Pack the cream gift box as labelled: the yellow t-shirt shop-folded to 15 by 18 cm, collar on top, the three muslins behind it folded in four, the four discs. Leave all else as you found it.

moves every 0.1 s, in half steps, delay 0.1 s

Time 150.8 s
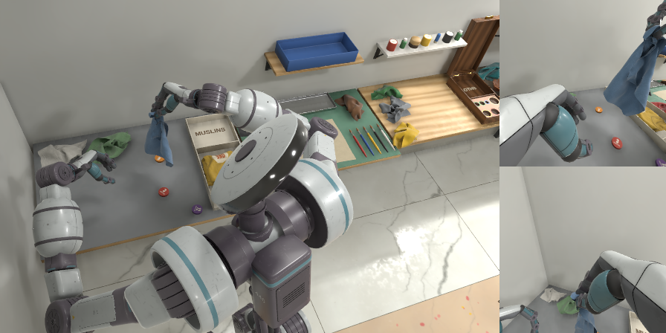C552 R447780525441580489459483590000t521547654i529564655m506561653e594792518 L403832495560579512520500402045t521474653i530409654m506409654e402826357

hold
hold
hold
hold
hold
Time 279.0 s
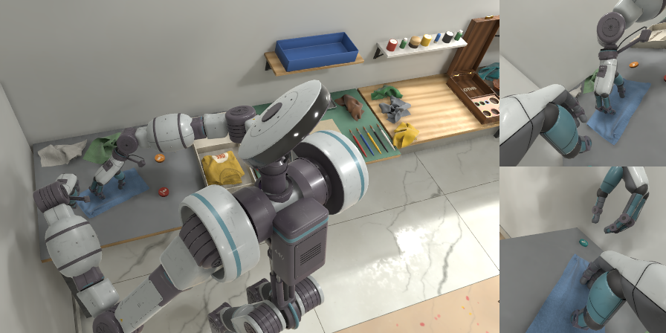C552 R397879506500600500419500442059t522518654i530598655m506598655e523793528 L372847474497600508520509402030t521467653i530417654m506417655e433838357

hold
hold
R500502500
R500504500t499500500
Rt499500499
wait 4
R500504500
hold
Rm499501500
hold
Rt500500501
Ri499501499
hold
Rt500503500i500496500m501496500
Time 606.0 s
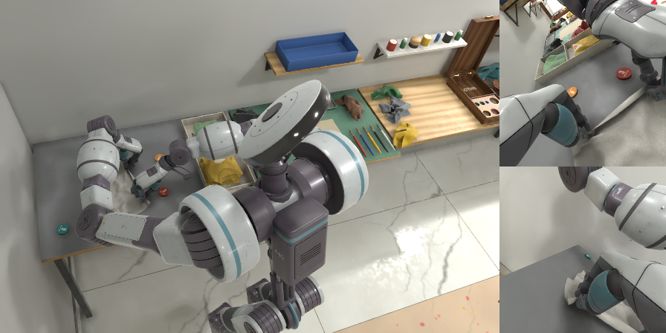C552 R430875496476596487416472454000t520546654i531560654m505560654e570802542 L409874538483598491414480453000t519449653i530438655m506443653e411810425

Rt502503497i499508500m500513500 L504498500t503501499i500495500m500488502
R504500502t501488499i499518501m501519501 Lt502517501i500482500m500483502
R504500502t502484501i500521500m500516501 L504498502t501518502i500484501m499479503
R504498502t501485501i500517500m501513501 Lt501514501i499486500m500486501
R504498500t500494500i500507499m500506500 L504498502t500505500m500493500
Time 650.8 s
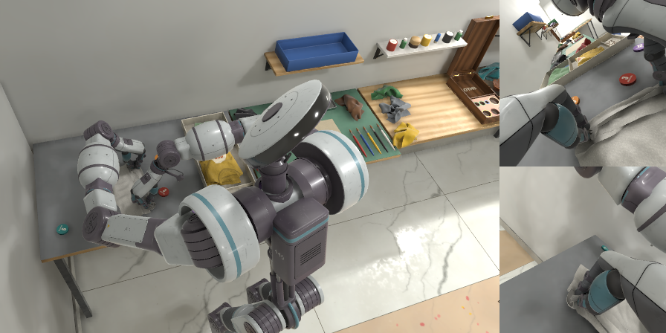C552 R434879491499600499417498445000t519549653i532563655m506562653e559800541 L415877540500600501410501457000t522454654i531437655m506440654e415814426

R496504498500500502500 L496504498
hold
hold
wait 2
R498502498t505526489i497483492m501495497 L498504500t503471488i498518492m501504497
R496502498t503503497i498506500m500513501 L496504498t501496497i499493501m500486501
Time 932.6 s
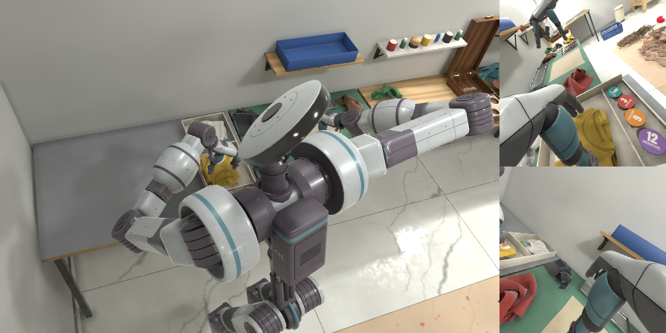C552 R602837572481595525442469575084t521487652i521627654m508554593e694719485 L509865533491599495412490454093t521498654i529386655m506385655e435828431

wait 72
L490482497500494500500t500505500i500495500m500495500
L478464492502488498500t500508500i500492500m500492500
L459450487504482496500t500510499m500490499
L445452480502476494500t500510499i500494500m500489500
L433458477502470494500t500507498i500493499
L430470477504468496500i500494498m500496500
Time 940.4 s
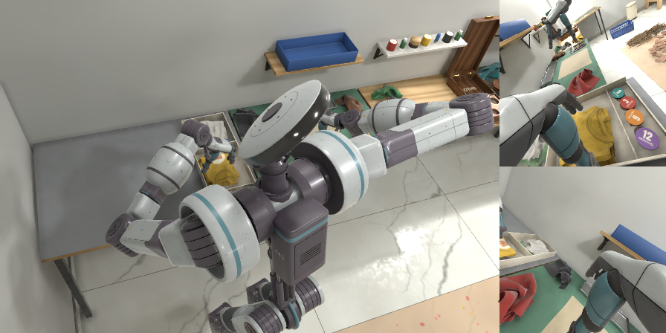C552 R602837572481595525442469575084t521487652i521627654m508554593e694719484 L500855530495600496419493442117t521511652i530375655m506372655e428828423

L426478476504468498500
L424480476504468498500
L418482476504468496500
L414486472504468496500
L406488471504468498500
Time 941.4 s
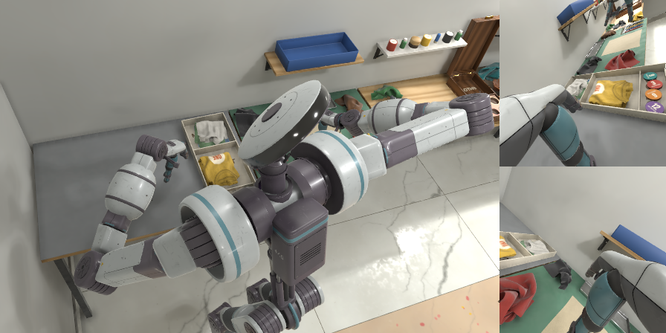C552 R602837572481595525442469575084t521487652i521627654m508554593e694720485 L454847516501600502464502407119t521513651i529375655m506370654e413825387

L463500491502490500500
L486502497
hold
hold
hold
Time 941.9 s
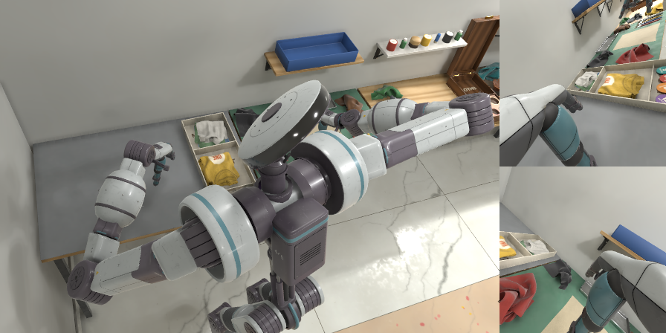C552 R602837572481595525442469575084t521487652i521627654m508554593e694719485 L450847515501600503468503405119t521513651i529375655m506370654e412824384

hold
hold
hold
hold
hold
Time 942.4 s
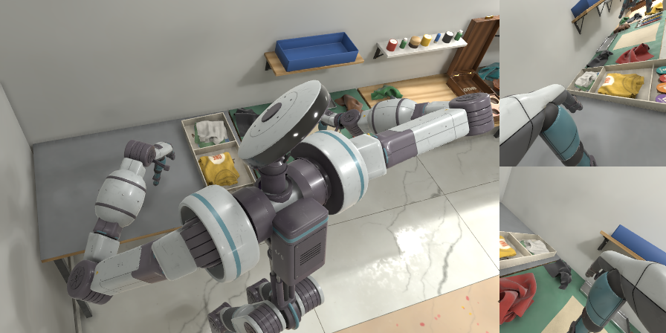C552 R602837572481595525442469575084t521487652i521627654m508554593e694719485 L450847515501600503468503405119t521513651i529375655m506370654e412824384

hold
hold
hold
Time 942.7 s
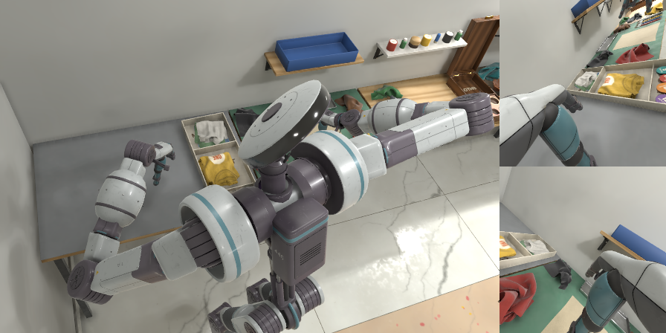C552 R602837572481595525442469575084t521487652i521627654m508554593e694719485 L450847515501600503468503405119t521513651i529375655m506370654e412824384

hold
hold
hold
hold
hold
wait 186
done
